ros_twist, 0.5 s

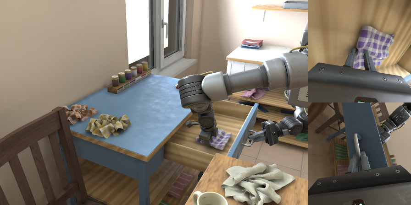R 255 -7 666, 74 62 -26, 33 0 94, 11. L 435 83 647, 0 -43 -91, 0 -91 43, 26. Base. Camera 112 1179 1385, 45 -78 -43, -87 -50 -1

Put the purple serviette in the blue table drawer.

right_twist: {linear: {x: 0.000, y: 0.000, z: 0.000}, angular: {x: 0.00, y: 0.00, z: 0.00}}
right_gripper: {position: 0.000}
left_twist: {linear: {x: -0.002, y: 0.019, z: 0.052}, angular: {x: 0.11, y: 0.00, z: 0.01}}
left_gripper: {position: 0.030}
cmd_vel: {linear: {x: 0.000, y: 0.000}, angular: {z: 0.000}}
